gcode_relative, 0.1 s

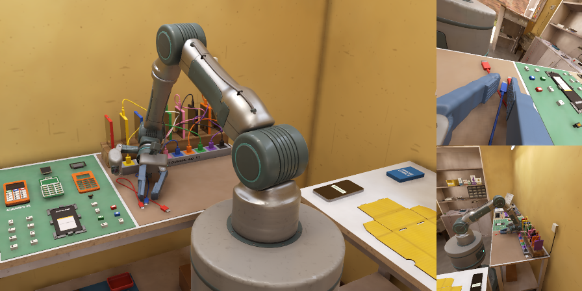R 298 290 20, -92 6 -39, 2 99 11, 19. Base. Camera -764 212 622, 91 -11 -39, -11 -99 3

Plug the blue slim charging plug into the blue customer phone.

G91 G1 X-2.1 Y0.2 Z-0.2
